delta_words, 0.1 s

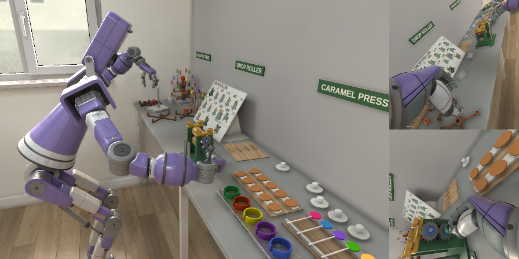R 70 508 1064, -33 0 94, 84 45 29, 0, tips 15 41 123, 23 53 125, 6 56 125, -10 40 66. L -279 340 1698, 0 100 1, -94 -1 34, 46, tips 15 -16 125, 24 -77 125, 6 -78 125, -10 -40 66. Base. Camera 592, 0 35 94, 100 -1 0

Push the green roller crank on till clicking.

R left 7 away 14 ccw 1 open 16t499488503i502507502m500503502r500500500 L left 1 down 1 away 2 tipaway 0t500500500i500500500m500500500r500500500 B500500500
